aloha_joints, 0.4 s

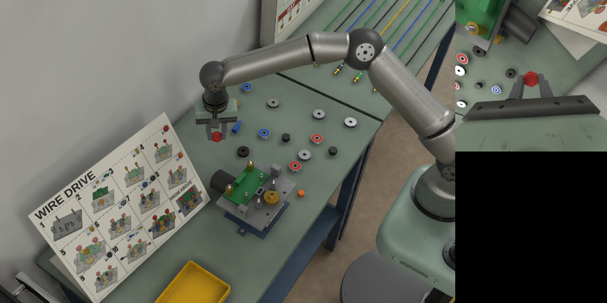R joints 1 50 42 69 -32 72 -90, 634 227 134, 0 0 -100, 77 64 0, 29. Torso joints 481. Base. Camera 43 991 1249, 37 -51 -78, -82 -58 -1
[0.021, 0.866, 0.727, 1.209, -0.564, 1.261, -1.575, 0.26, 0.481, 0.000, 0.000, 0.000]

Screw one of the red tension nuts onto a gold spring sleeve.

[0.018, 0.812, 0.873, 1.318, -0.618, 1.289, -2.021, 0.00, 0.481, 0.000, 0.000, 0.000]
